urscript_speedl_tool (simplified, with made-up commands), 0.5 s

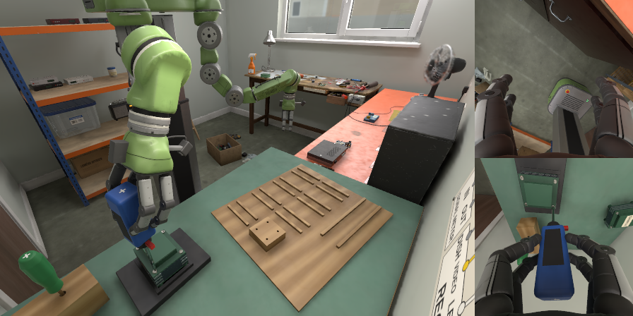R -181 282 266, -26 91 -31, 79 1 -62, 34, tips 19 -26 145, 18 25 146, -18 27 146, -18 -25 146. L 269 527 1192, -1 100 0, -15 0 -99, 126, tips 18 74 147, 18 -74 147, -18 -74 147, -18 74 147. Base. Camera 1378, -2 54 84, 100 3 0

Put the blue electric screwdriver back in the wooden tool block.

right: speedl(in_tool([-0.181, -0.020, 0.049, 0.02, -0.01, 0.02]), a=5)
right: rq_move(216)
right: set_thumb([0.000, 0.000, 0.000])
right: set_index([0.000, 0.000, 0.000])
right: set_middle([0.000, 0.000, 0.000])
right: set_ring([0.000, 0.000, 0.000])
left: speedl(in_tool([0.000, 0.000, 0.000, 0.00, 0.00, 0.00]), a=5)
left: rq_move(0)
left: set_thumb([0.000, 0.000, 0.000])
left: set_index([0.000, 0.000, 0.000])
left: set_middle([0.000, 0.000, 0.000])
left: set_ring([0.000, 0.000, 0.000])
set_base([0.000, 0.000, 0.000])
